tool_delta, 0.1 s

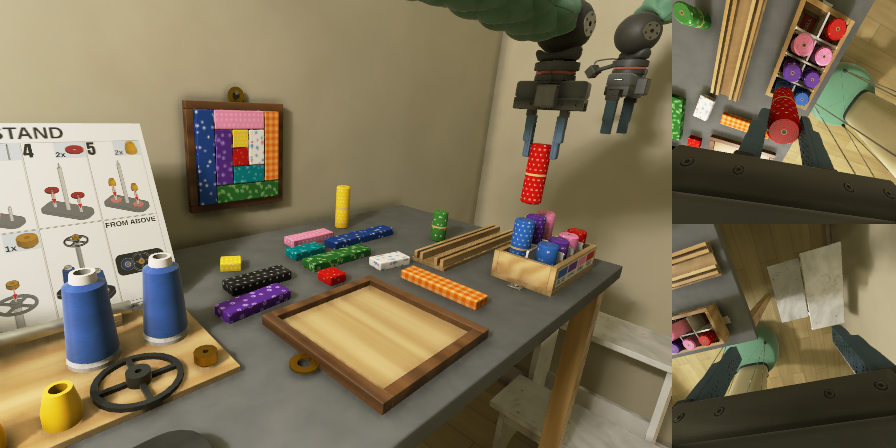R 672 29 983, 0 100 0, 76 0 65, 110. L 379 68 739, 0 100 -1, 78 0 -63, 35. Base. Camera 317, 1 29 96, 100 -5 0

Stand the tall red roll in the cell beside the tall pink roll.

R500500500 L552510498500501500491 B500500500
